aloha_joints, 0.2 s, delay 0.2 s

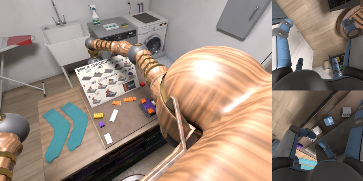R joints 41 78 -93 48 83 -80 -156, 851 -484 942, 0 0 -100, -96 29 0, 20, tips 0 -20 163, 144 0 159, 0 20 163, -146 0 158. L joints -28 77 87 116 -79 -99 3, 555 476 1067, 0 0 -100, 0 -100 0, 195, tips 0 110 179, 110 0 179, 0 -110 179, -110 0 179. Torso joints 422. Base. Head -50 48. Camera 90 -62 1664, 43 -51 -75, -76 -65 0
[-0.494, 1.336, 1.518, 2.027, -1.378, -1.720, 0.059, 1.00, 0.000, 0.110, 0.179, 0.110, 0.000, 0.179, 0.000, -0.110, 0.179, -0.110, 0.000, 0.179, 0.718, 1.366, -1.623, 0.839, 1.450, -1.391, -2.715, 0.10, 0.000, -0.020, 0.163, 0.144, 0.000, 0.159, 0.000, 0.020, 0.163, -0.146, 0.000, 0.158, 0.422, 0.000, 0.000, 0.000, -0.866, 0.844]

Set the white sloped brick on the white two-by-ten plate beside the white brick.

[-0.494, 1.336, 1.518, 2.027, -1.378, -1.720, 0.059, 1.00, 0.000, 0.110, 0.179, 0.110, 0.000, 0.179, 0.000, -0.110, 0.179, -0.110, 0.000, 0.179, 0.725, 1.337, -1.622, 0.860, 1.424, -1.377, -2.690, 0.10, 0.000, -0.019, 0.163, 0.146, 0.000, 0.158, 0.000, 0.020, 0.163, -0.146, 0.000, 0.157, 0.423, 0.000, 0.000, 0.000, -0.865, 0.844]
